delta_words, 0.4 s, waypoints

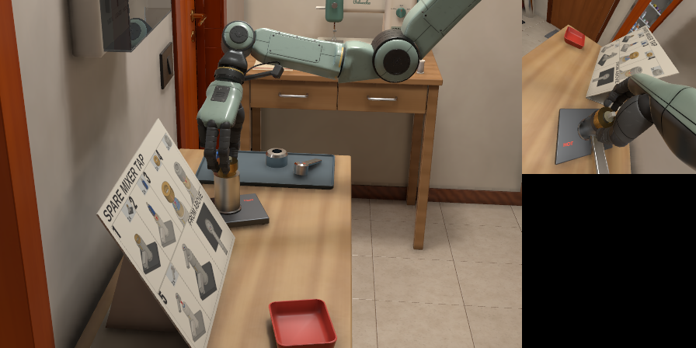R -72 653 1551, 0 100 0, -34 0 -94, 50, tips 20 21 149, 32 90 150, 9 90 150, -13 52 68. Base. Camera 790, 0 41 91, 100 0 0

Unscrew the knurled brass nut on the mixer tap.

R right 0 cw 34 open 1t499500500i500500500m500500500r500497511 B501500500
